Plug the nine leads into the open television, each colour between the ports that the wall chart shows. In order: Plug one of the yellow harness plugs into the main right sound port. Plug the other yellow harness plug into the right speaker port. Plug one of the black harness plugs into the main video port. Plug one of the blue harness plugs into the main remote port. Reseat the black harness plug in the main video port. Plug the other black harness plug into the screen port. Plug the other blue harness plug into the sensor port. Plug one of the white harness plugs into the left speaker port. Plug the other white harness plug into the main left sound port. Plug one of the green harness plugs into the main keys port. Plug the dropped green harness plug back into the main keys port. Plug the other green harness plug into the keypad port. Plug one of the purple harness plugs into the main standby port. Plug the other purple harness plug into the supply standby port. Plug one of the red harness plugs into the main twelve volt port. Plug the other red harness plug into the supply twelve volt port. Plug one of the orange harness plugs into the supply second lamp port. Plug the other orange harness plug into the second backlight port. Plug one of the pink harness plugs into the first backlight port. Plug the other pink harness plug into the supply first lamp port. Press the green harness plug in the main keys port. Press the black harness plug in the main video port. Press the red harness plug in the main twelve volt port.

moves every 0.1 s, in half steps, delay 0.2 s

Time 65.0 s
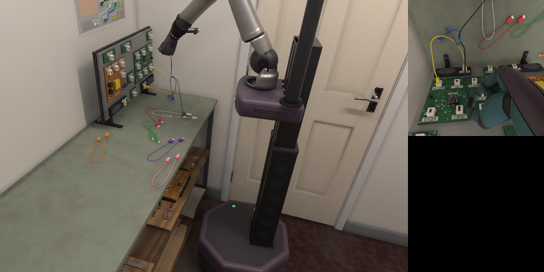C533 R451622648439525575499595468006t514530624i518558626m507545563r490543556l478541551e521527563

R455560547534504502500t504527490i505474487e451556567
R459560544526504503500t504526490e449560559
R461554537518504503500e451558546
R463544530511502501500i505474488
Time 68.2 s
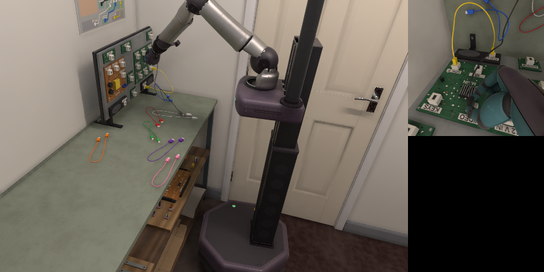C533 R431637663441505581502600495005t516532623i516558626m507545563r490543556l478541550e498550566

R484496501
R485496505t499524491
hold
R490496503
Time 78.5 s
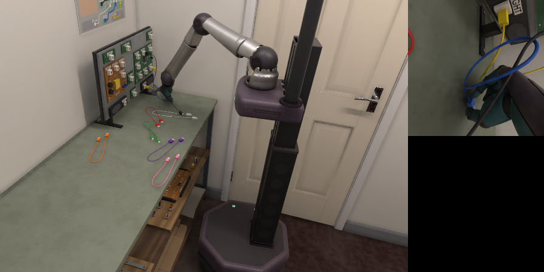C533 R461703661538588528437503577006t515531625i515562626m506543574r490540566l479539559e505581610

Rt500506499i501493499
Rt500506498i501492498
Rt501511497i502487496m500500498r500500498l500501498
R504498499t501516495i503483494m500500497r500500497l500500497
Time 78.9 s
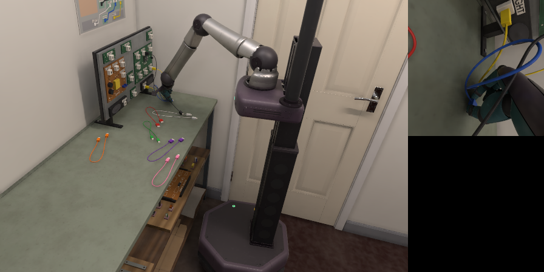C533 R461704662538588528437502577001t515535625i515559627m506543574r490540566l479539559e505581610

R504492499i503483494m500500497l501500497
R504484499m500500497r500500497l501500497
R502468499t501511497i502487496m500500497r500500497
R502458499t501508498i501490497m500500497l500500498e514470504
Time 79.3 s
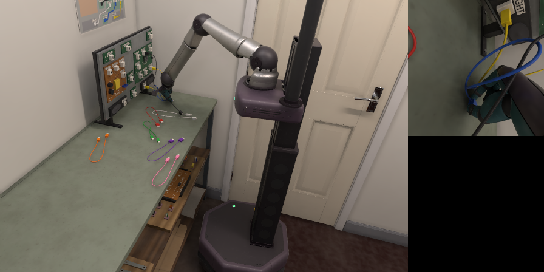C533 R461703661538588528437503577000t515536625i516558626m506543572r490540563l479539556e505580609

R502466499m500500497r500500497l500501498e511476503
Rm500500497r500501498
R501492498
hold
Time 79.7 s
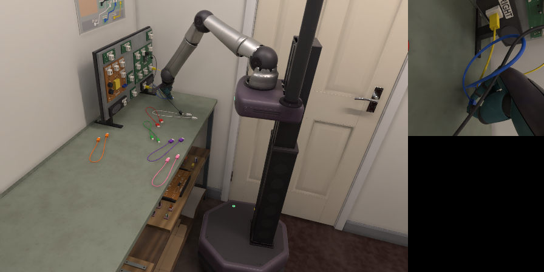C533 R461698662538588528436502577001t515535625i516558626m506544568r491540560l479540554e507576610

hold
R502498499
R513492496t501513496i502487496r499501499
R531480486t502516495i503484494m500501498l500501499
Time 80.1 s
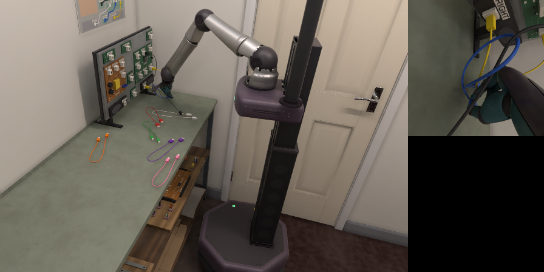C533 R461698661538588528437502577001t515535625i516558626m506544566r491541559l479540553e507576610

R558462477r499501498
R581446465502498499500i503484494m500501498r500501498l500501499
R598434458504498499500m500500498l500501499e537410485
R605430452505498496500e542406481
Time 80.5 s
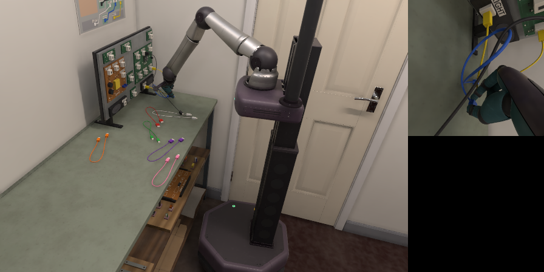C533 R466694659538588529436502577001t515535625i516557626m506545565r490542558l479541552e509568608

R600426445505498496500t502519494i503481493r500501499l500500499e545410476
R596426436507498494500t502521492i503479491
R586426424507498494500t503524491i503476490
R574428411507498494500t504526490i502473488
